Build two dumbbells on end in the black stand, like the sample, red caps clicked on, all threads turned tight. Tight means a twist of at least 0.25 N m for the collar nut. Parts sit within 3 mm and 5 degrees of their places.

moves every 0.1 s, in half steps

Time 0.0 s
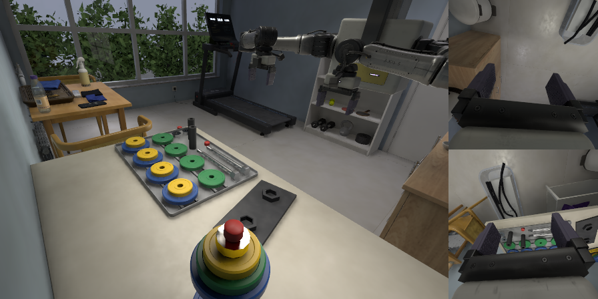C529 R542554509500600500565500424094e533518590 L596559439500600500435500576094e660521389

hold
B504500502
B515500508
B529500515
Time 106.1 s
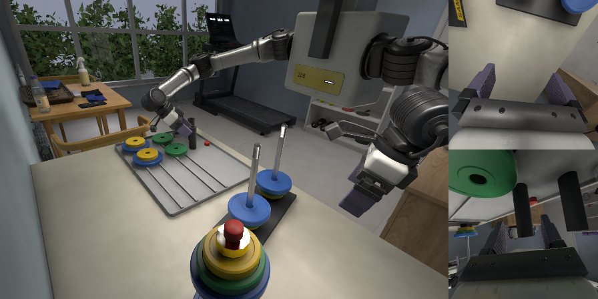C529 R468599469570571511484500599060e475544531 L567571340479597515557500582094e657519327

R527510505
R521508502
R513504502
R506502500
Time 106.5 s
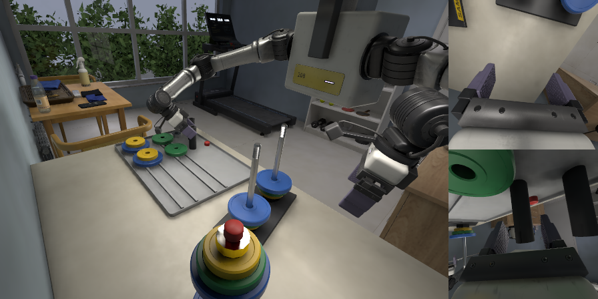C529 R472601469570571511484501599060e476545534 L567571340479597515557500582094e657519327

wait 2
R500500500500500500460
R500500500500500500460
R500500500500500500460
hold
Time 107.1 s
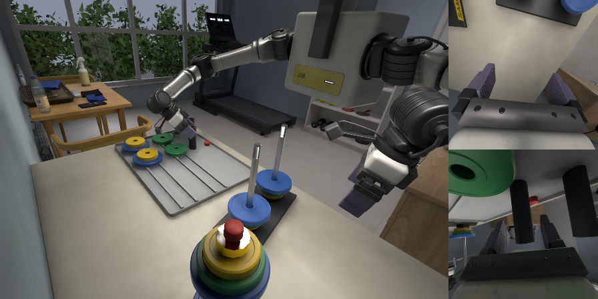C529 R472601469570571511484501599054e476545534 L567571340479597515557500582094e657519327

R500500500500500500460
R500500500500500500460
R500500500500500500460
hold
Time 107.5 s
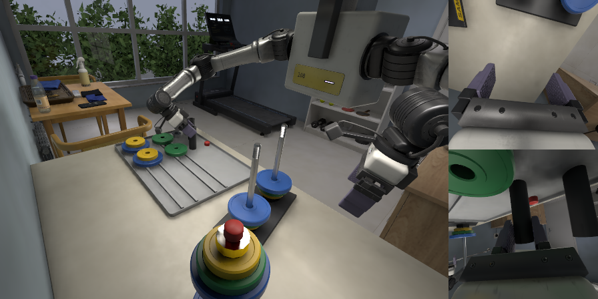C529 R472601469570571511484500599031e476545534 L567571340479597515557500582094e657519327

hold
hold
R500486500
R500468497500502500500
R505448487500506500500 L500500500
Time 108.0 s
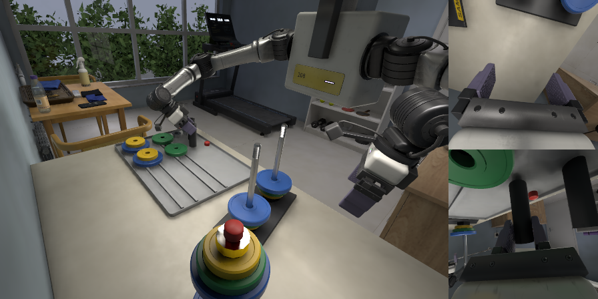C529 R473596469570571510485500599031e476544534 L567571340479597515557500582094e657519327

R511432474500512500500
R524424446500518500500e490472492
R536424421500524500500e488474478
R543432404500528500500e488482463
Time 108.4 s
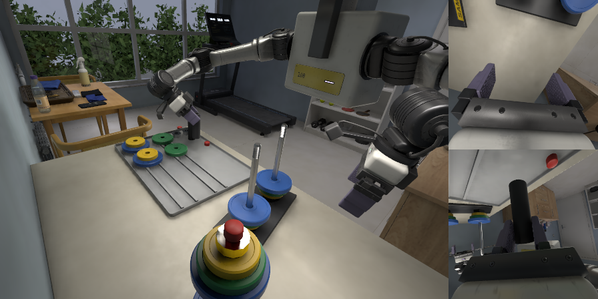C529 R479580455570571500500500600031e474539533 L567571340479597515557500582094e658519327

R547438397499530499500e489488456
R549442396499530499500e491490451
R547444395499528499500e491486446
R547446395500528500500
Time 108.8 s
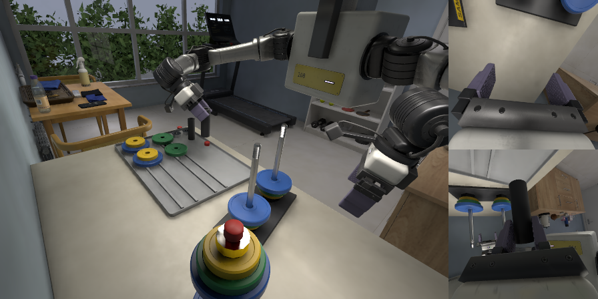C529 R489568433569571484522500598031e472536522 L567571340479597515557500582094e658519327

R546444396500530500500
R546444396500530500500
R546444396499530499500e499478431
R547446395499530499500e501466426
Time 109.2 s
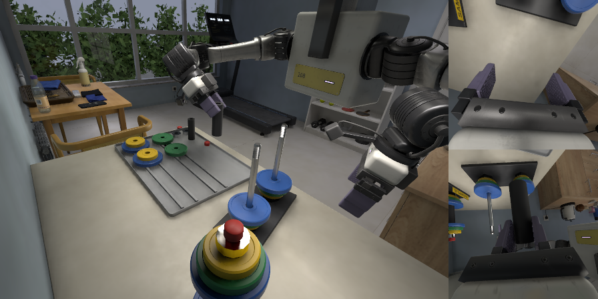C529 R499556410564570470543500590031e471532507 L567571340479597515557500582094e658519327

R544446394500528500500
R544444394499528501500
R546444396499530501500
R546444396500530500500e519454420
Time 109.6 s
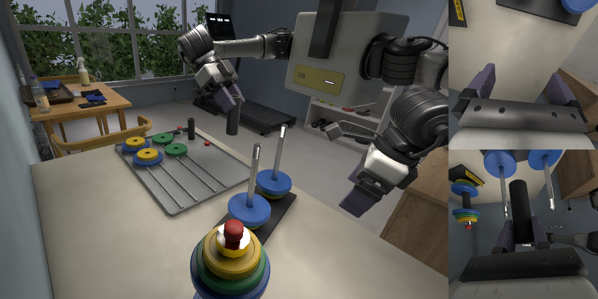C529 R510544387556571457561500579031e473524490 L567571340479597515557500582094e658519327

R544446397500528500500e525448420
R540450404499526501500e529452422
R535458414499524501500e531458431
R529476431500520500500e530470440
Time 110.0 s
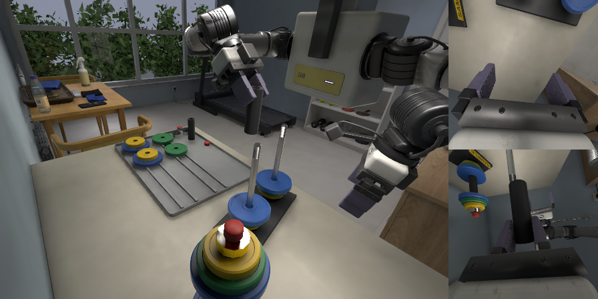C529 R518533367547571447575500567031e479514472 L567571340479597515557500582094e657519327

R522490444500514500500e526482454
R512506465
R505514485499502501500
R500510494
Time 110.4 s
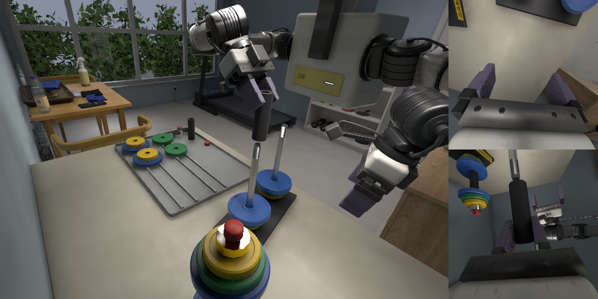C529 R521535361544571445578500563031e483512466 L567571340479597515557500582094e658520327

hold
hold
hold
R499506501
R499512501
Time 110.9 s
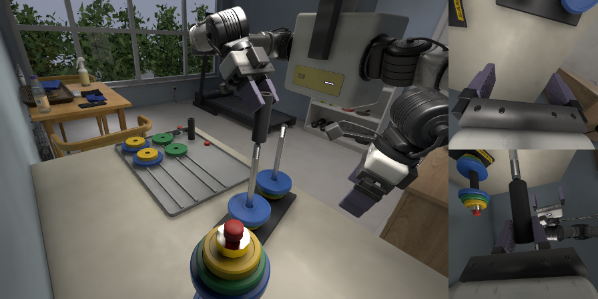C529 R521535361544571445578500563031e483513465 L567571340479597515557500582094e658520327

R499514501
R500514500
R500514500
R500512500
